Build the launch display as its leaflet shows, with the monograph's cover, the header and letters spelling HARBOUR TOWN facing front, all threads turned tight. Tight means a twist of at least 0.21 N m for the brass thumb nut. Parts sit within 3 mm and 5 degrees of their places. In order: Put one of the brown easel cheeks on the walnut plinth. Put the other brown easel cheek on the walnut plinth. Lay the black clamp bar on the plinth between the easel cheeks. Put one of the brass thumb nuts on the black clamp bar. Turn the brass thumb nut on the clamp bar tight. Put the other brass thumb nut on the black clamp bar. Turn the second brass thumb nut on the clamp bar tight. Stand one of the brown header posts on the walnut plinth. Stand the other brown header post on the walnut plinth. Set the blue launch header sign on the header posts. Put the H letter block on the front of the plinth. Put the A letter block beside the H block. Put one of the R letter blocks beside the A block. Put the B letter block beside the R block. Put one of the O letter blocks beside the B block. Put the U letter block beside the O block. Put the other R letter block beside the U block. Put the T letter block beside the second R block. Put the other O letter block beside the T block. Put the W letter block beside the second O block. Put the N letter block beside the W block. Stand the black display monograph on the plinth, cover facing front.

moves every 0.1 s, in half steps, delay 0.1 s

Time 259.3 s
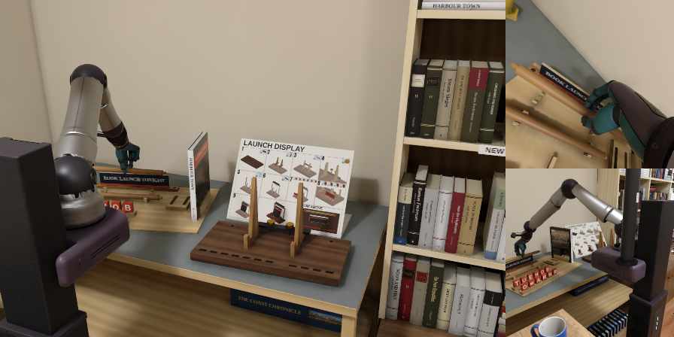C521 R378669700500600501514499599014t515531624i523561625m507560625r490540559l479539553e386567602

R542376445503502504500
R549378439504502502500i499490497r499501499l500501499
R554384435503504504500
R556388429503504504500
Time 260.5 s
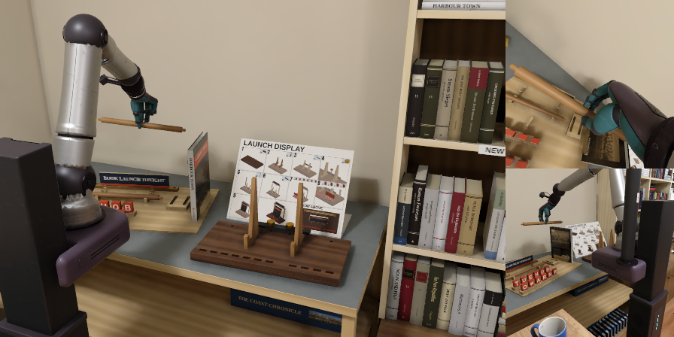C521 R406615666494599509521493597014t515531624i524560625m507560625r490543556l478541551e404531555

R562450445
R534474470505504504500
hold
hold
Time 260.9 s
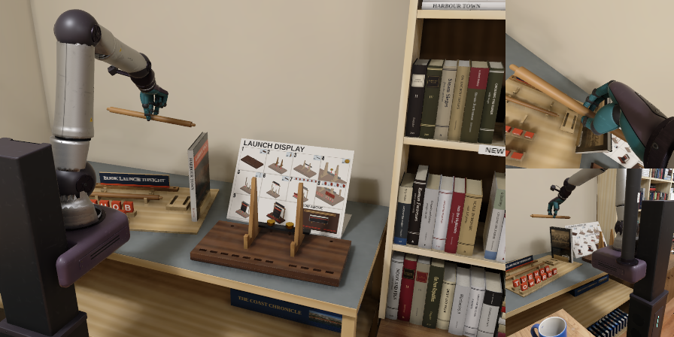C521 R416607658491599513525490596014t515531624i524560625m507560625r490543556l478541551e404528542

hold
hold
R535480473505504504500
R573464449511510510500
R608456432518516513500
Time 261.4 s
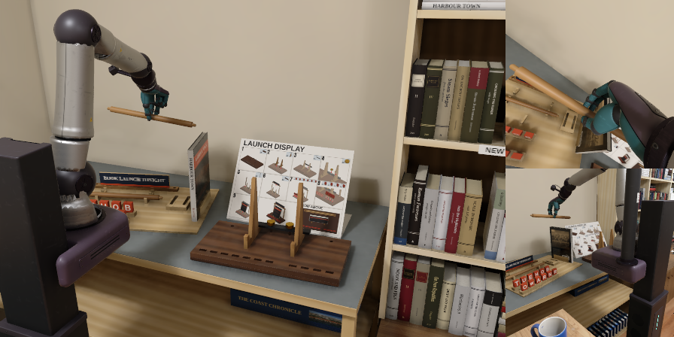C521 R417607657490599513526490596014t515531624i524560625m507560625r490543556l478541551e404528541

R621460429521518517500i499491497m499487494l500501500
R627472434523520518500
R631482441526522519500
R633496444527524522500
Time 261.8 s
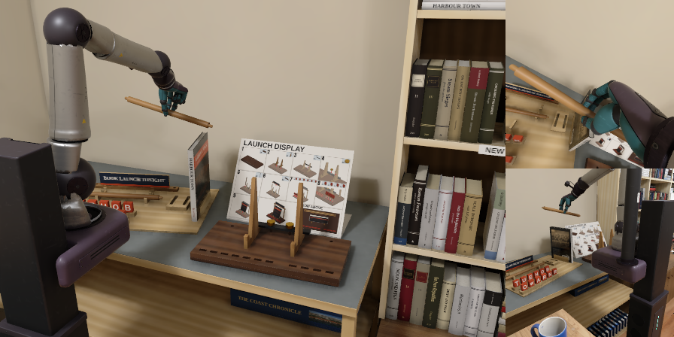C521 R435600647483595525536482591014t515531624i524560625m507560625r490543556l478542551e401527533

R635504450529524523500
R637514455529526523500e567508499
R637522459529526523500
R636528461531528524500
